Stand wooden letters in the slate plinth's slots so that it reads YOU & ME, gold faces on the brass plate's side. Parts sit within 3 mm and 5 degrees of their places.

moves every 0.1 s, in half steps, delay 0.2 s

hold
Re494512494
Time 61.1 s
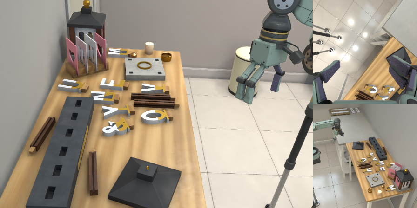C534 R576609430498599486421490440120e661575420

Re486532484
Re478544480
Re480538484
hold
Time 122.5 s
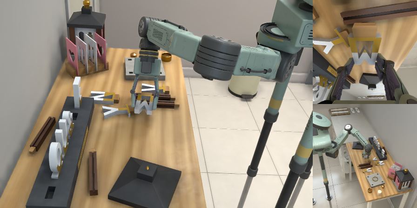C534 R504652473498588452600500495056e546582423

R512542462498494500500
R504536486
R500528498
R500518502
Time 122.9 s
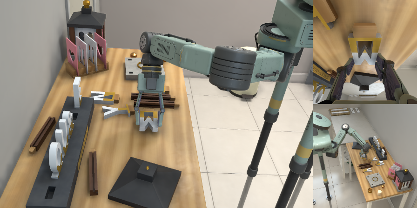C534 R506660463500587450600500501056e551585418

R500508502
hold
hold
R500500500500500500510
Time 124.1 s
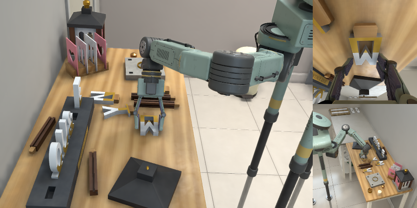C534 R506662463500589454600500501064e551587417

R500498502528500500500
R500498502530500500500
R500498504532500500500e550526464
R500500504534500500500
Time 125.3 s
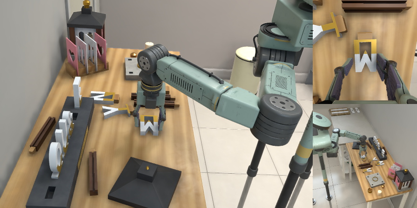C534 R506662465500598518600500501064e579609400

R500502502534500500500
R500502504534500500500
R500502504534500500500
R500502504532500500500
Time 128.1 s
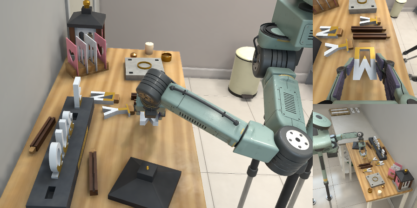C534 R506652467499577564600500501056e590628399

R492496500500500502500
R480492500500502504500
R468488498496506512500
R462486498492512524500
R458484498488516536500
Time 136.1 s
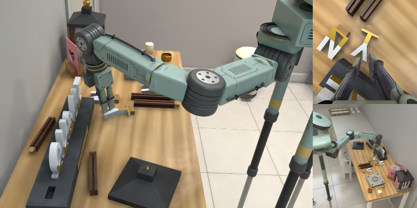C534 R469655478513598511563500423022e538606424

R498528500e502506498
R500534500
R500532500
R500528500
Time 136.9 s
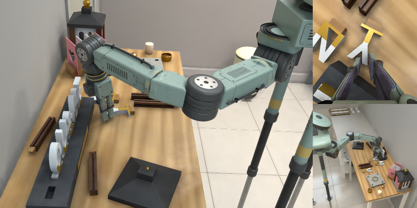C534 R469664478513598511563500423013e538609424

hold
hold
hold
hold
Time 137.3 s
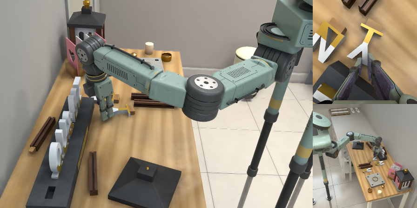C534 R469664478513598511563500423012e538609424

R500500500
R500492500
R500480500
R500466500
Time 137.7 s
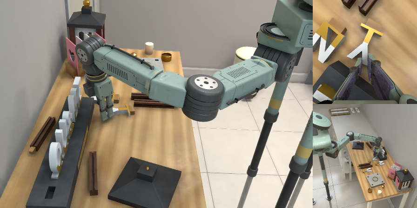C534 R469663478513598511563500423012e538609424

R500460500
R500464500
R500470502e498478504
R500482500
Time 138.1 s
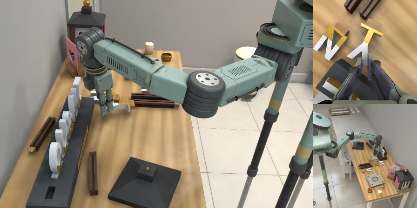C534 R469655478513598511563501423012e538606424

hold
hold
hold
R498494484
R496486466500500502500
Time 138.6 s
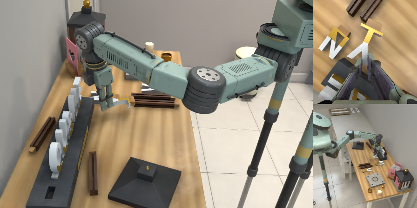C534 R469654478513598511563500423012e538604424

R492474444500500510500
R490466428502502518500
R488462418502504528500e560488450
R486462414502506536500e570490446
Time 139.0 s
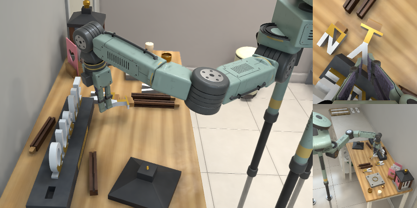C534 R468650470509599511563503422012e543603420

R486460418500506540500
R486460416500506540500
R486460416500506540500
R486460416500506540500e576520460
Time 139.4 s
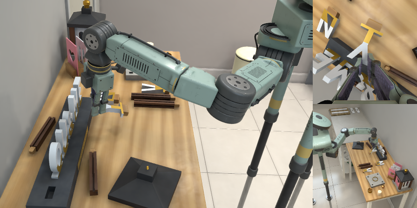C534 R465642453484598512557519420012e558603409

R486462420498504540500e574516466
R486460418498504540500
R486460418496504540500
R488460418496504540500
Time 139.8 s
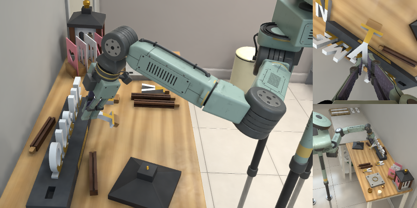C534 R462633433454588513544535417012e573607402

R488462418496504540500e558538484
R488462418496504540500
R486462416494502540500
R486462416494502540500
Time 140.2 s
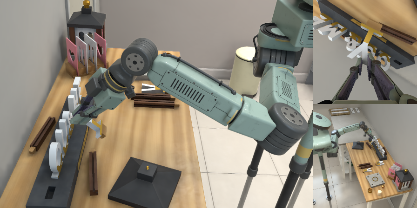C534 R459625416431572512530543415012e584615398

R486466414494500540500e528554502
R488470416494500540500e526550504
R488472414492500540500e518554508
R488482414492500540500e510558510
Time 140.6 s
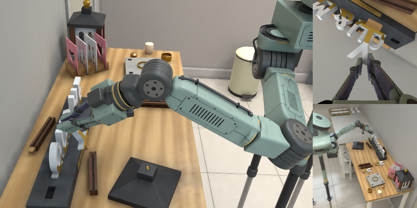C534 R457617398414550511516546413012e590626398

R488502426492498536500e504566516
R492526442494498534500e504578522
R490554466494498528500e504584528
R488574484496498522500e502584532
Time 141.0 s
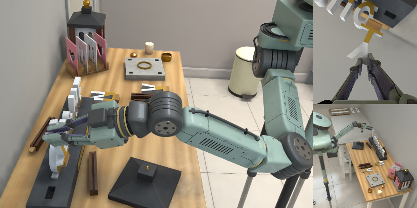C534 R454617383404527508505544410012e592639402

R486566496498498512500e498560526
R488548500e494536518
R494522502498500502500e496514508
R498508502
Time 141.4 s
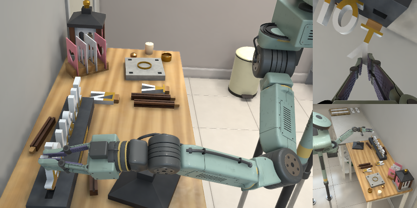C534 R452629380402516507501543410012e591652407

R500500500500500500500
hold
R500500500
R500504500
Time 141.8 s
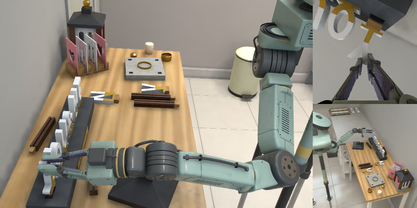C534 R452631381402516507501542409012e591653407

R500508500
R500512500
R500512500
R500512500
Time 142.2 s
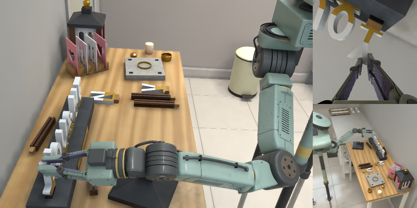C534 R452632381402516507501542409012e591654408

R500512500500500498500
R500512500
R500514500
R500514500
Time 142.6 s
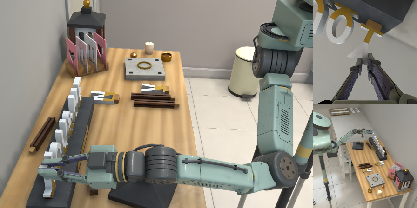C534 R452634381402516507501542409012e591655408

R502512500
R502510500
R502510498
hold
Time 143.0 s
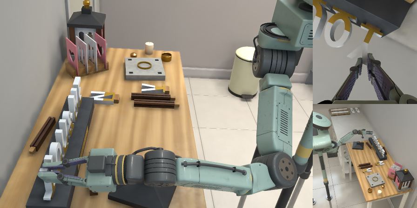C534 R451637381402516507501542409012e591657409

hold
hold
R500502500500500498510
R500502500500500498506
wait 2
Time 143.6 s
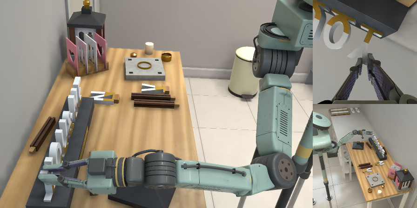C534 R451638381402516506501542409012e591657410

hold
hold
R510496500
R526494498
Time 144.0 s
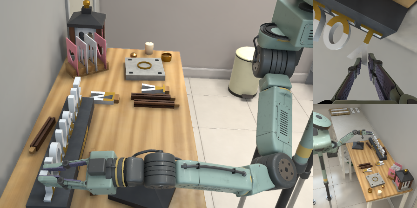C534 R452638381402517507501542409018e591657409

R548490496500500500540e540506500
R568482496500502500540e556508500
R578470496500502500540e560506500
R576456494500500500540e554498498
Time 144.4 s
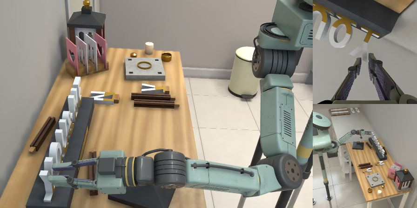C534 R463635380402517507501542409027e599658409

R564450496500500500540e544490496
R542456498500502500540e528486494
R524470498502502500540
R508486498500502500540
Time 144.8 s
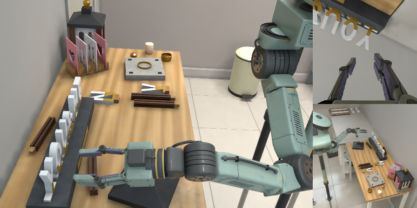C534 R474627379402517506501542409058e608657409

R502496500500500500540
R498500502500500500540
R500500500500500500535
hold
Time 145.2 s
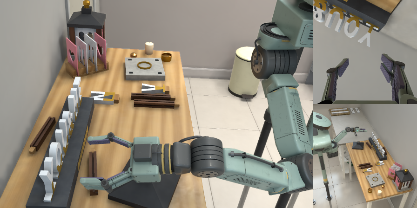C534 R475625379402517507501543410098e609656408

hold
hold
hold
hold
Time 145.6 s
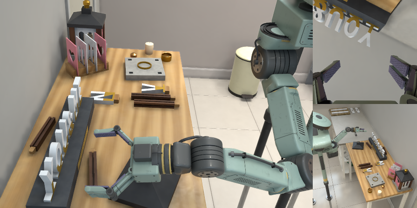C534 R475625379402517507501543409119e608656408

hold
hold
hold
hold
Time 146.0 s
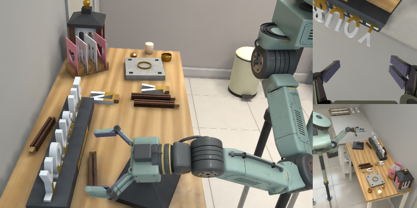C534 R475625379402517507501543409119e608656408

hold
hold
hold
hold
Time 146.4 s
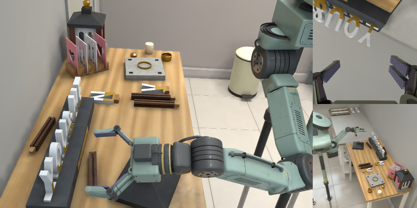C534 R475625379402517507501543409119e608656408

done
